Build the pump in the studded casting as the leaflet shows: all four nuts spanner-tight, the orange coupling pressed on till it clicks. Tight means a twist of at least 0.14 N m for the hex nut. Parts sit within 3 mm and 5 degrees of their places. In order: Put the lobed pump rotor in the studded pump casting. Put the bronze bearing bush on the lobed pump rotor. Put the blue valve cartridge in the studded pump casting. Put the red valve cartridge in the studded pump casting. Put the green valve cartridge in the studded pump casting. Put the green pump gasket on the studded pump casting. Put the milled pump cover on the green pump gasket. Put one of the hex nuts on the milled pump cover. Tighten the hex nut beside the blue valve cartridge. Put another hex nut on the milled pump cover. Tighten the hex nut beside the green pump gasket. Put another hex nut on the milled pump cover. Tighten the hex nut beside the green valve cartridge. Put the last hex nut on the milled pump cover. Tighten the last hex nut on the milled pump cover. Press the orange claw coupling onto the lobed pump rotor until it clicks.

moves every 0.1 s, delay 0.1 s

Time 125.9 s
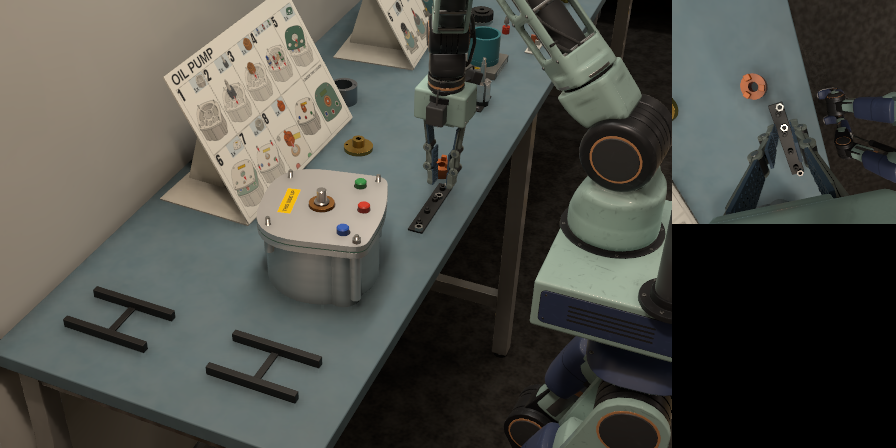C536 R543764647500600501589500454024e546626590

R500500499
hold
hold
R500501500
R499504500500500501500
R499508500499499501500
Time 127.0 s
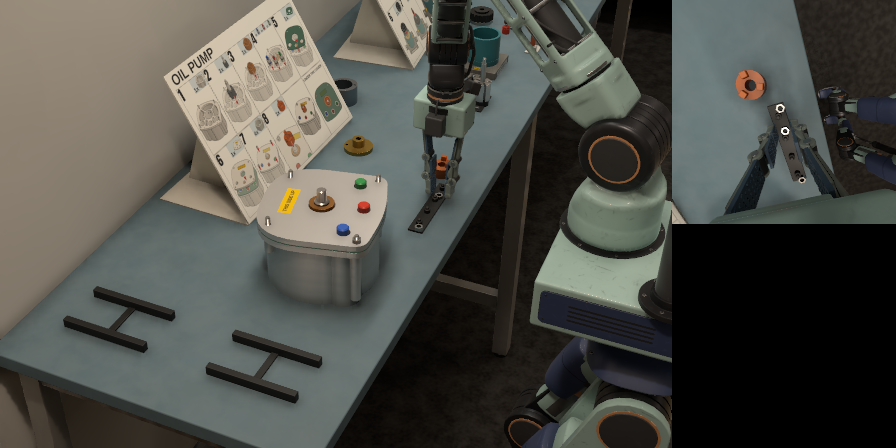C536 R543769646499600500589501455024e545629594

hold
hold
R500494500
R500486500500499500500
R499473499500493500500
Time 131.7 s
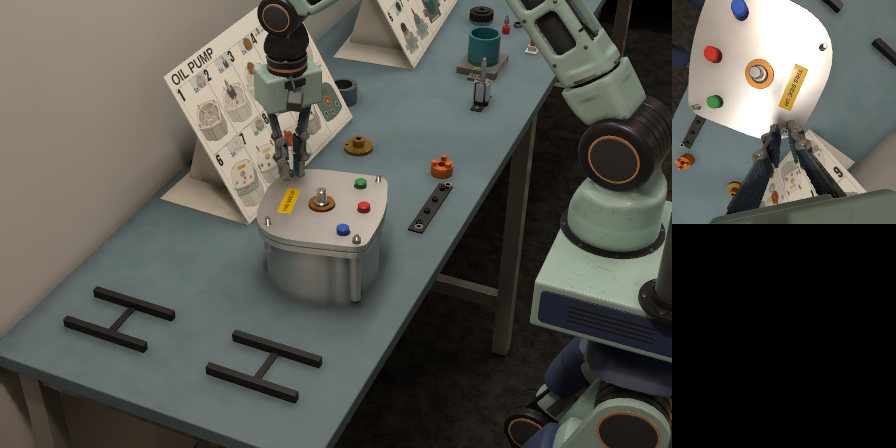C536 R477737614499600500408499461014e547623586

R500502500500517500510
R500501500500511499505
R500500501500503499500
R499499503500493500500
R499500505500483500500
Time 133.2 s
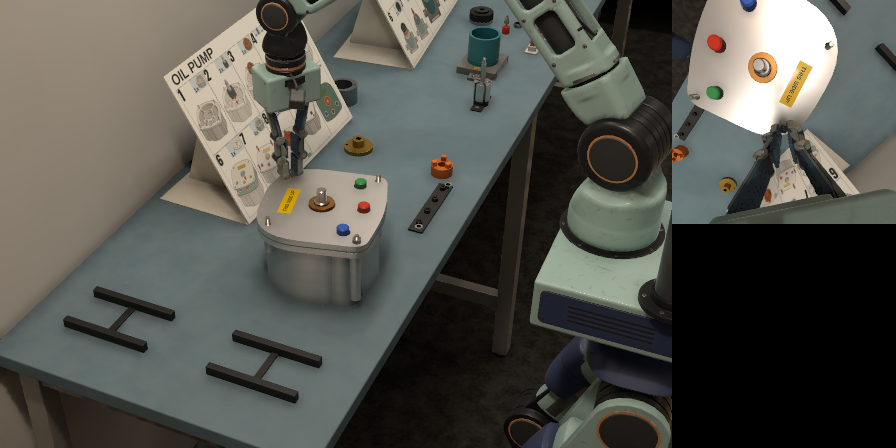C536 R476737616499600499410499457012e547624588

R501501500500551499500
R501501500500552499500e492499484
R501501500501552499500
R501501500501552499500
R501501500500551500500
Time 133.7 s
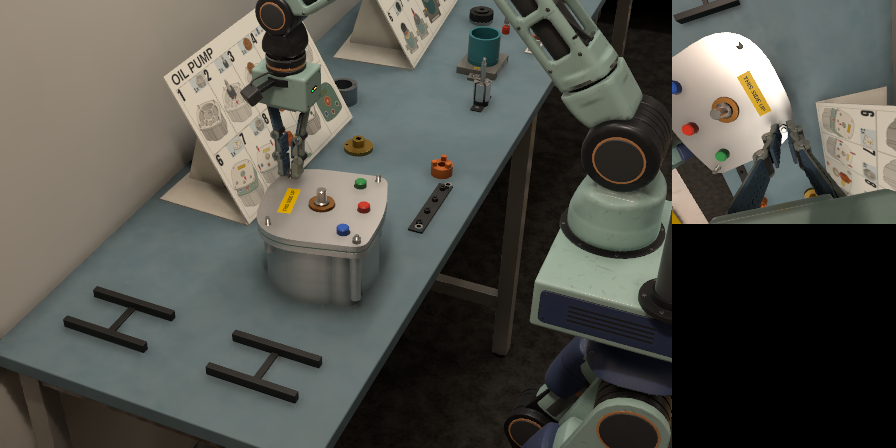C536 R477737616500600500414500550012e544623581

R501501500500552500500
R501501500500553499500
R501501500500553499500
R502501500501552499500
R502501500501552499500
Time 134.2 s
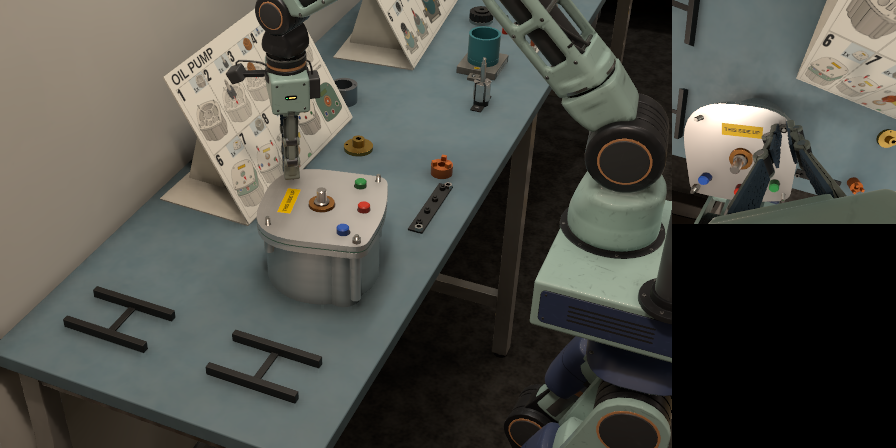C536 R477737615500600499493501600012e540624574

R501501500501553500500
R501501500500552500500
R501501500500552499500e490506484
R501501500500552499500
R501501499501553499500
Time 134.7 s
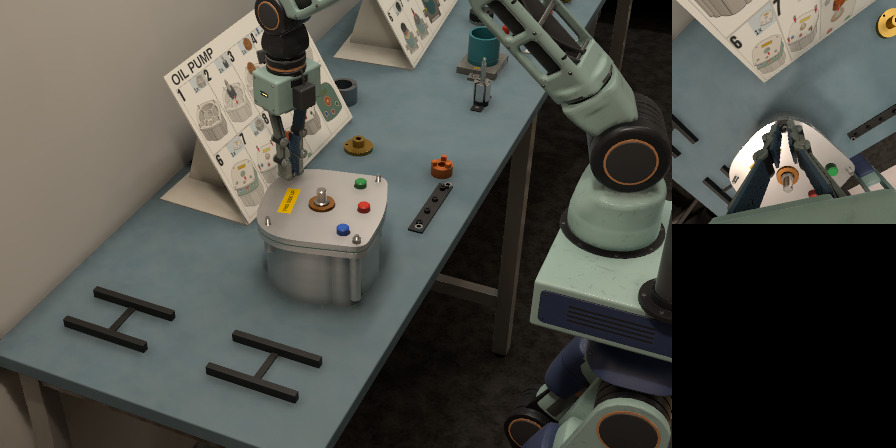C536 R476738615500600499579501561012e537625567

R501501499501552499500
R501501500500551500500
R501501500500552500500
R501501500501553499500
R501501500501552499500
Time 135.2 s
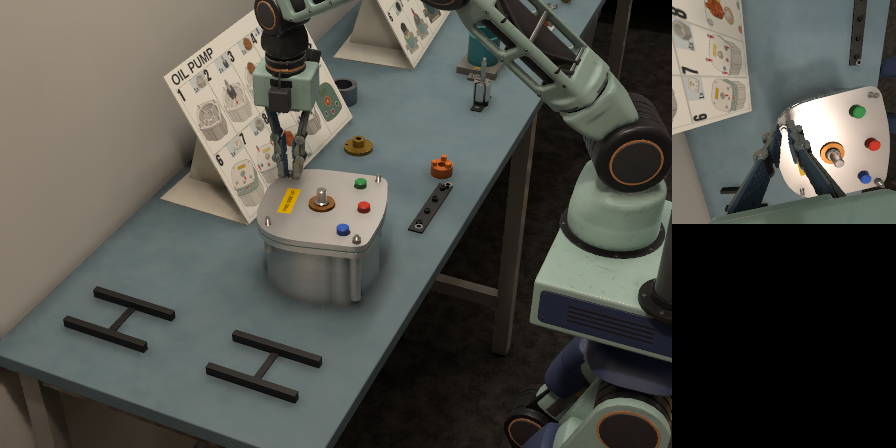C536 R476738615499600499595500468012e532628560

R501501500500552500500
R501501500500550500500e490511485
R501501500501531499500
hold
hold
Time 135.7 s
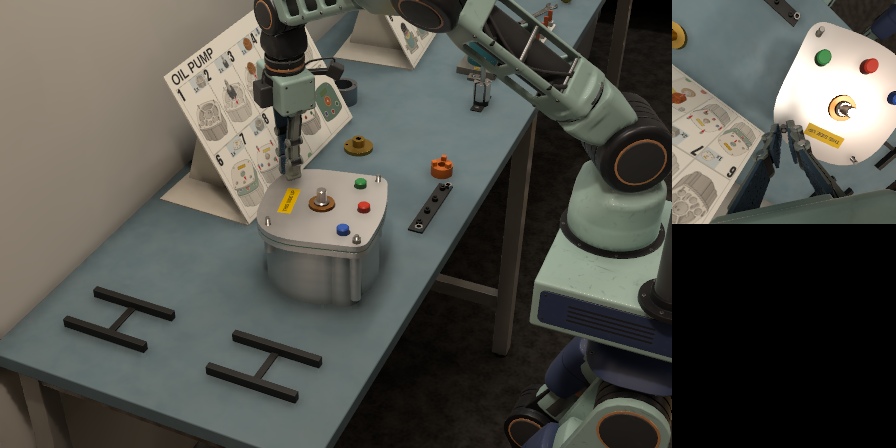C536 R476738615500600500546500411012e528633553

hold
R501500500500499500510
R501500500500499500509
hold
R500500500500496500500
R500500499500478500500
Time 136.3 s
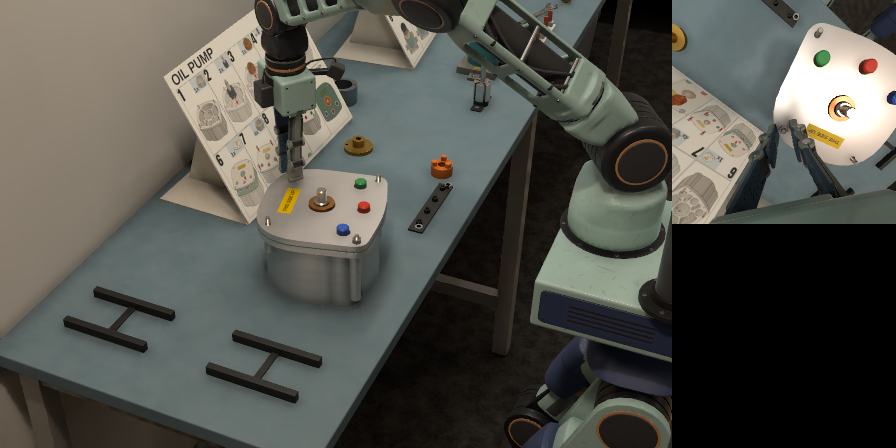C536 R476738615500600500546500411021e528633553

R500500500499458499500
R500500500499449499500
R500500500500447500500
R501500499500447501500
R501499500499447500500
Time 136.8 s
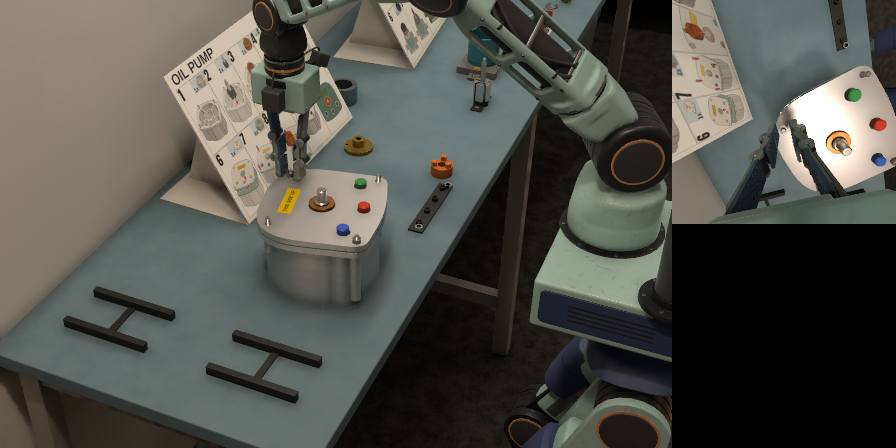C536 R476738615500600500594500465021e532629559

R501499501499446500500
R501500500499447500500e507495511
R501500500500447500500
R500501500500446500500
R500500501500447500500
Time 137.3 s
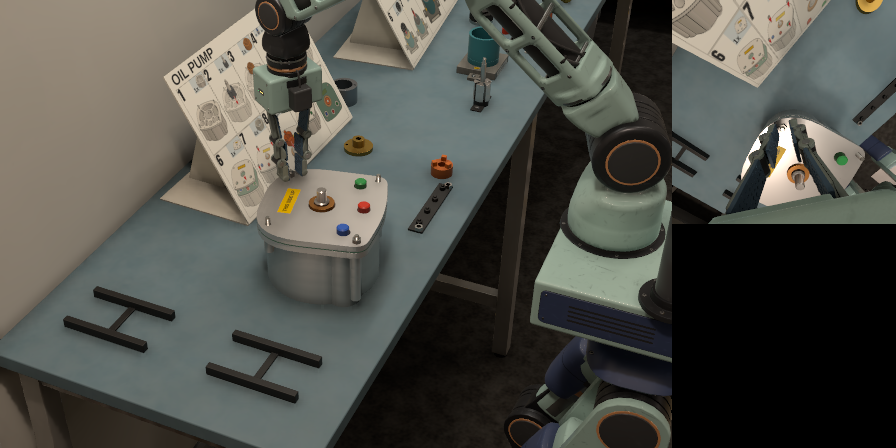C536 R477738615500600500580500560021e536626566

R500499501500447500500
R500500500499447499500
R500500501499447499500
R500500501500447500500
R499500501500447501500
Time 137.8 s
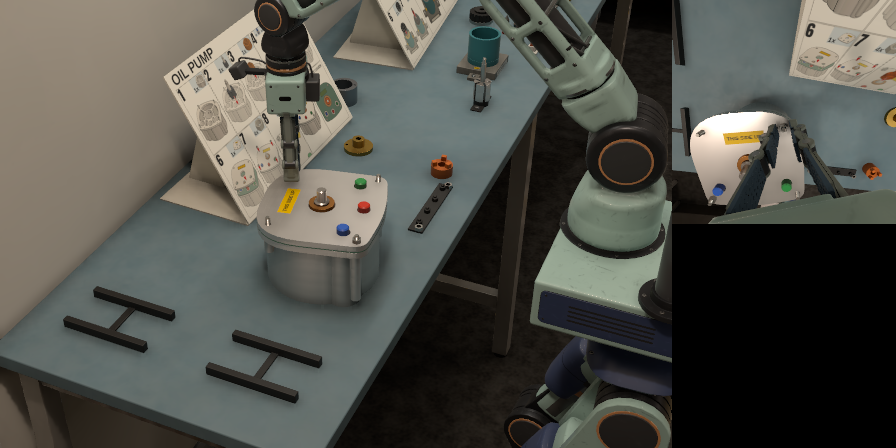C536 R477738615501600500494501600021e540624574

R499500500499447500500e505499511
R499500500499446500500
R499500500500447500500
R500500501500447500500
R500500500500447500500
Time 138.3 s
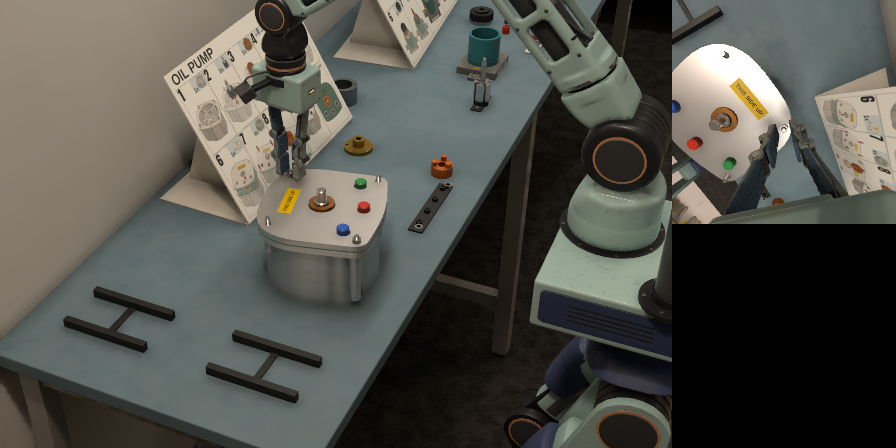C536 R477737616500600500412500548021e543623580

R499500500499447500500
R499500499499446500500
R500500500500446500500
R500500499500447500500e505501509
R499500499499451500500
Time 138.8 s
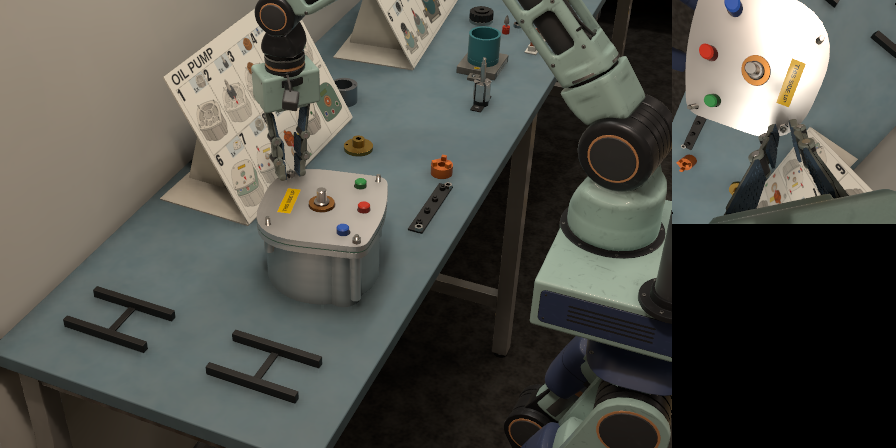C536 R477737616500600500412500452021e547624588

R499500500499466500500
R500500501500485501486
hold
R500500499500502500500
hold
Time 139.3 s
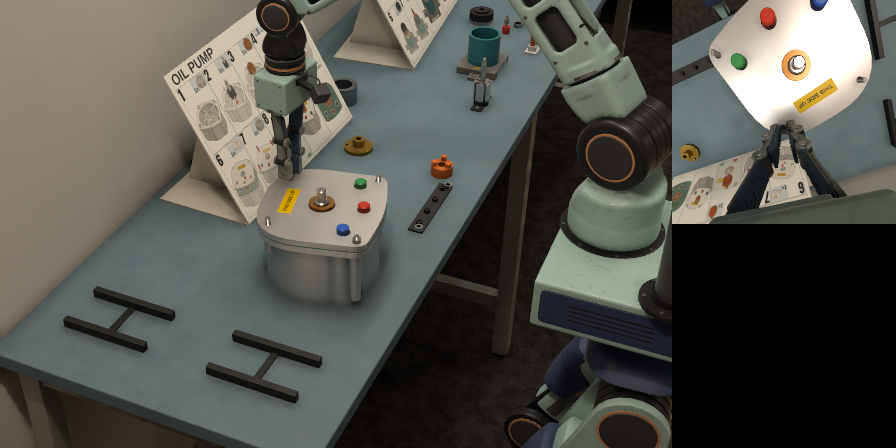C536 R476737616500600500447500415013e549624591

hold
R500500500500524500500
R500500500500547500500
R501500501500555500500
R501500501500555500500
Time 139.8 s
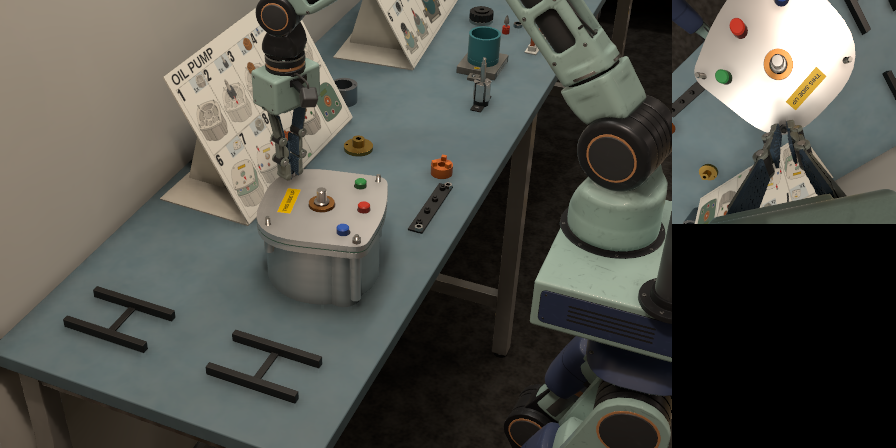C536 R476737616500600499420499440012e547624589

R501500501501555499500
R501500500501556499500
R501500501501556499500
R501500501500556500500e492500484
R501500500500555500500
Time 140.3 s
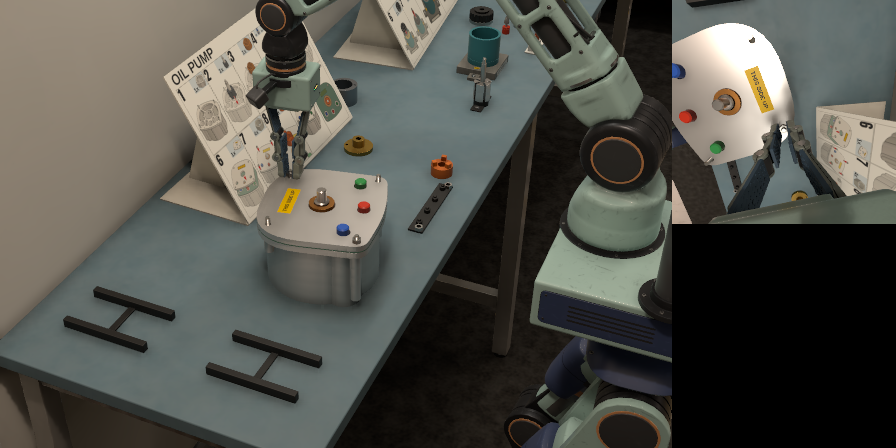C536 R477738616500600499408500538012e544623582

R501500500501555499500
R501500500501555499500
R502500500501555499500
R502500500500556500500
R502500500500556500500
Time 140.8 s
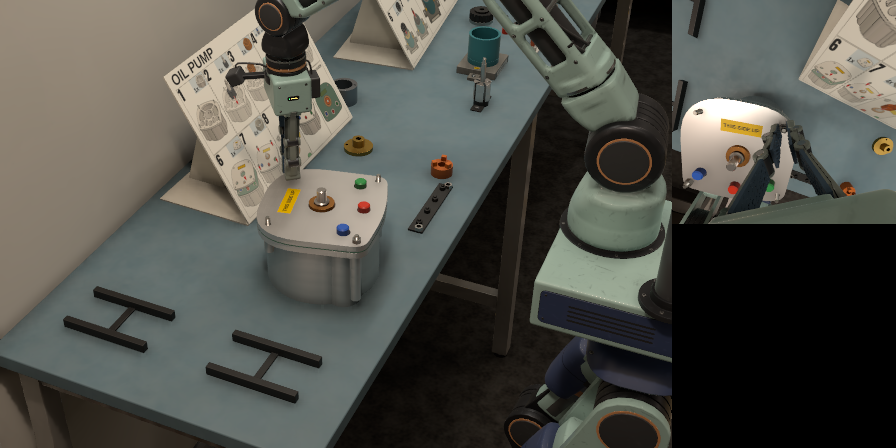C536 R477738615500600500486500599012e540624574

R501500500500556499500
R501500500501556499500
R501500500501556499500e490506483
R501500500501554500500
R501500500500556500500
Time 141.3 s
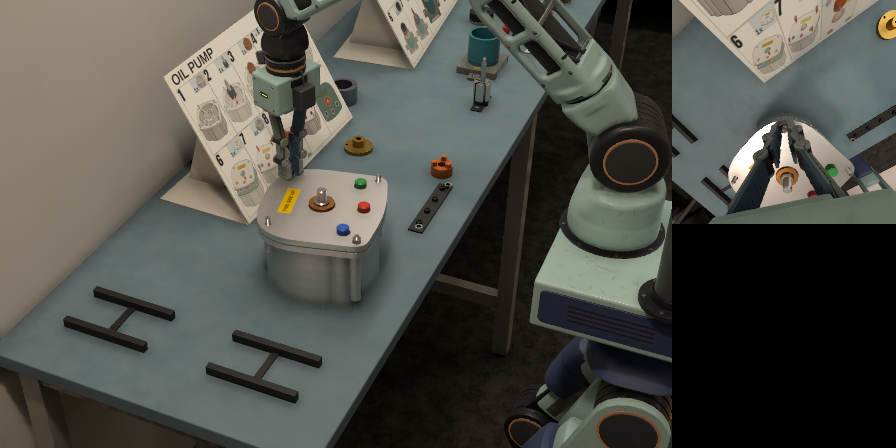C536 R476738615500600500578500562012e536626567

R501500500500552500500
R501500500501532499500
R501500500501512499500
hold
hold
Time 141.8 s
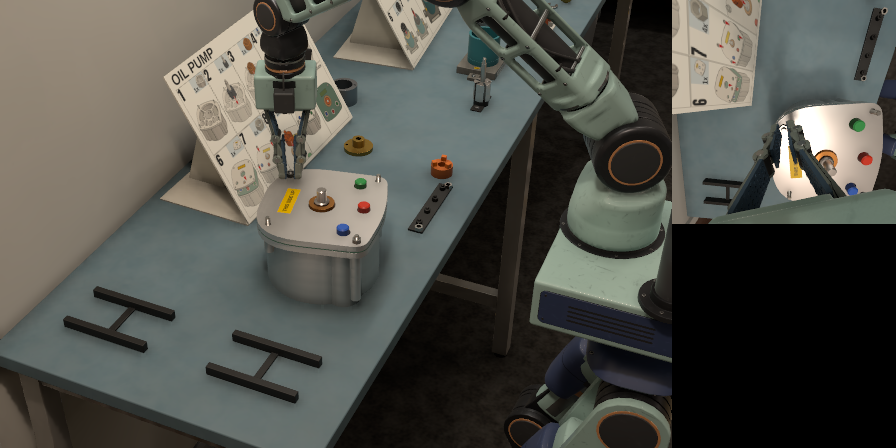C536 R476738615500600500600500496012e533628561

R501500500500499500510
R501499500500499500509
hold
R500501499500496500500
R500501499499477500500
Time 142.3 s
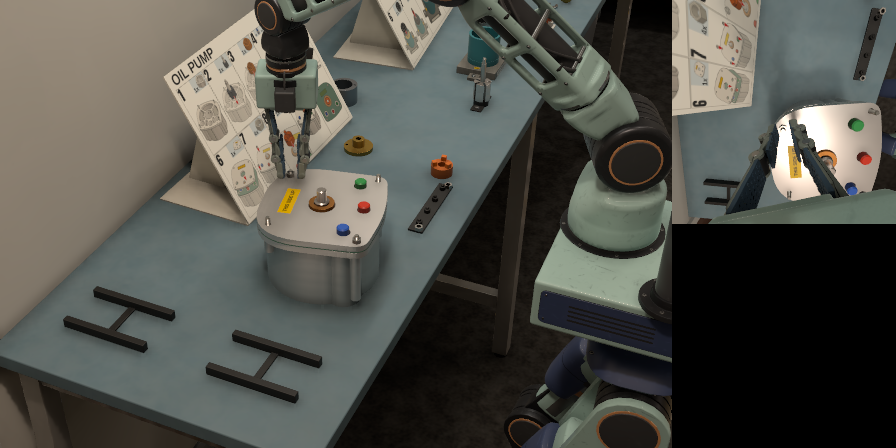C536 R477737615500600500600500496021e533628561

R501501500499456499500
R501500501500446500500e506495511
R500500501500444500500
R500500500500444500500
R500500501499445500500
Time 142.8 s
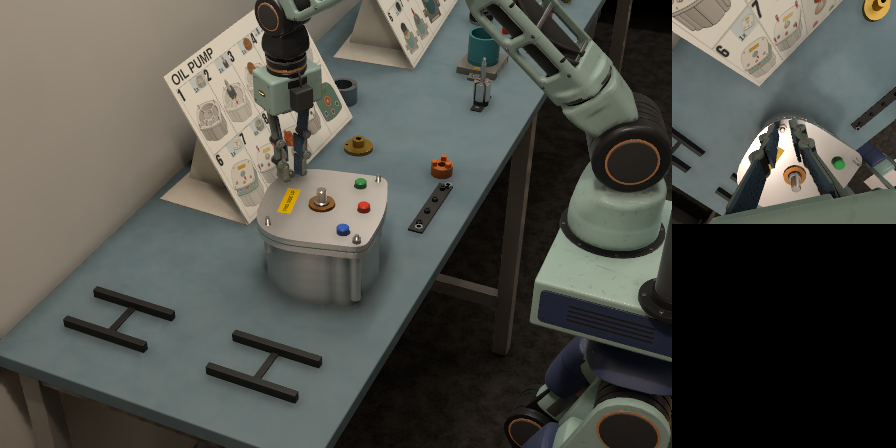C536 R477738615500600500576500565021e536626566

R500499501499445500500
R500499501500445500500
R500500500500444500500
R500500500500445500500
R500500501499445500500
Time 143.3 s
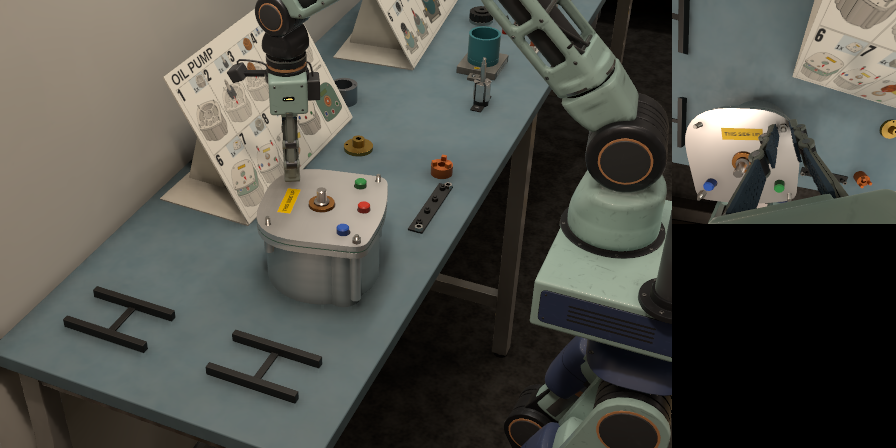C536 R477738615500600500482500598021e540624574

R499500501499444500500e505500512
R499500500500444500500
R499500499500444500500
R500500500500444500500
R500500501499445500500
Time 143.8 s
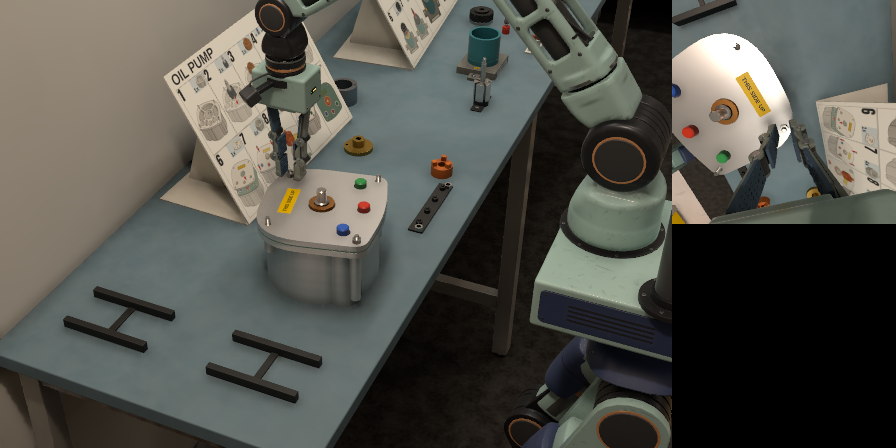C536 R477738616500600500406500534021e544623581

R499500500499445500500
R499500499500446500500
R499500499500445500500
R500500499499448500500e505502510
R500500500499465500500
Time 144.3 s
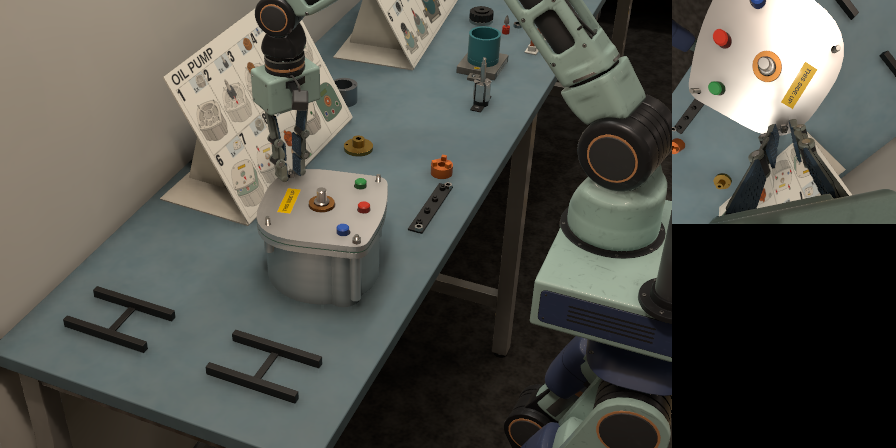C536 R476738616500600500422500437021e547624589

R500500500500484501486
R500500500
R500500500500502500500
hold
hold
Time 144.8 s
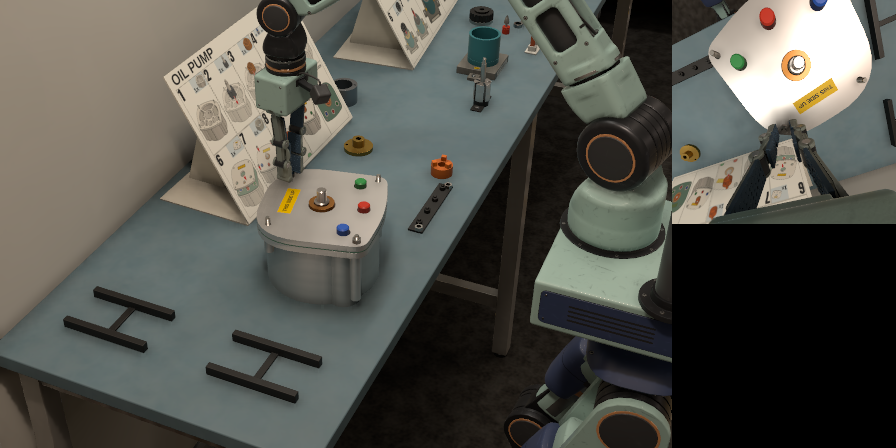C536 R477738616500600500446500416020e548624591

hold
hold
hold
R500500500500524500500
R500500501500547500500
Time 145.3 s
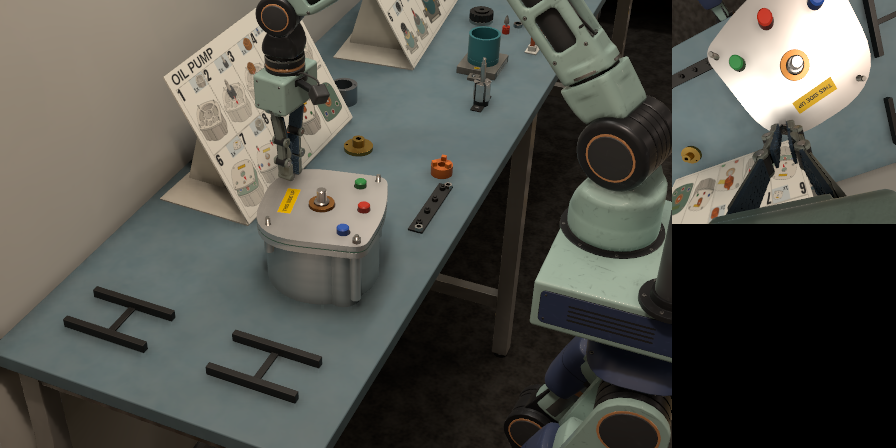C536 R476738616500600500445500416012e548624591

R500500501500555500500
R501500501501555500500
R501500501501555500500
R501500501500555499500
R501500501500555499500
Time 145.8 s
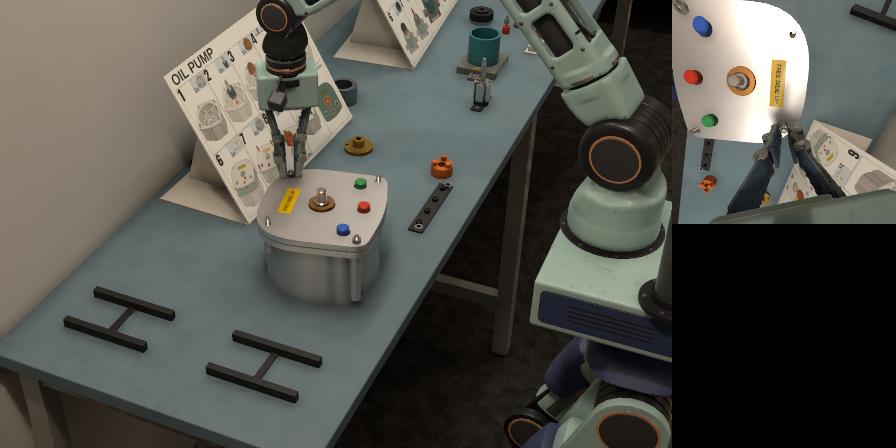C536 R477738616499600499400499497012e545623584

R501500501501556499500
R501500501501556499500
R501500501501557500500e492501483
R502500500501556500500
R502500500501555499500
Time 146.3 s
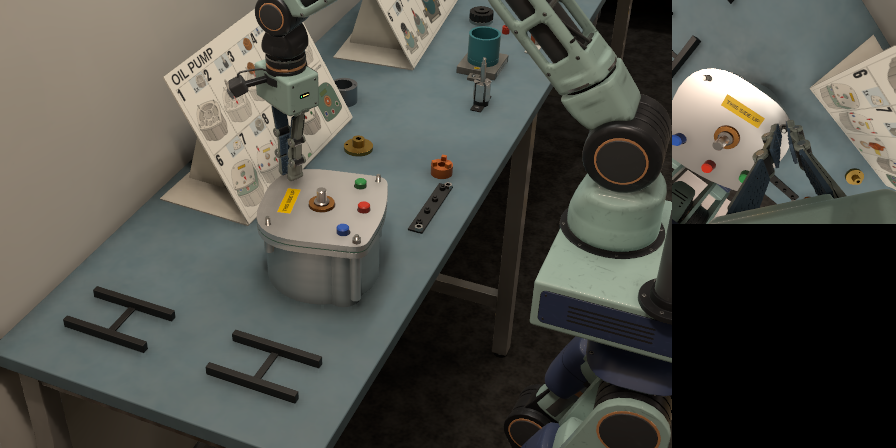C536 R477738615499600499448500585012e542623577

R502500500500556499500
R501500500500555499500
R501500500501555499500
R501500500501556499500
R501500500501556500500
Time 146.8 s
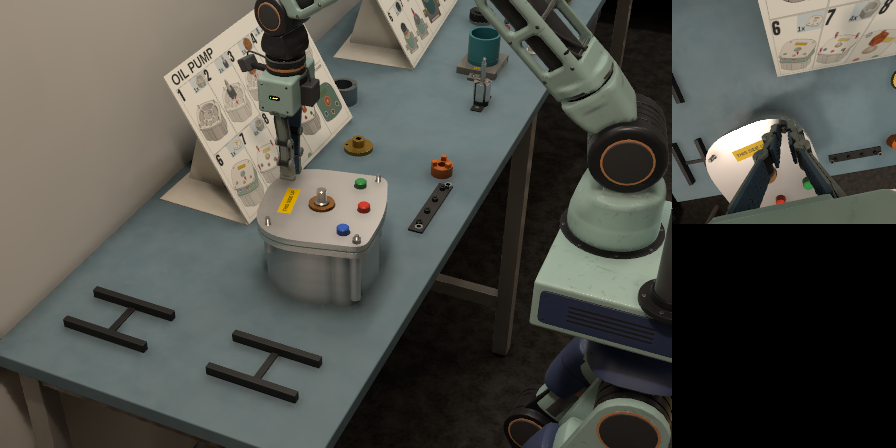C536 R476738615500600499546501589012e538625570

R501500500501555500500e490506483
R501500500500556500500
R501500500500552499500
R501500500501532499500
hold
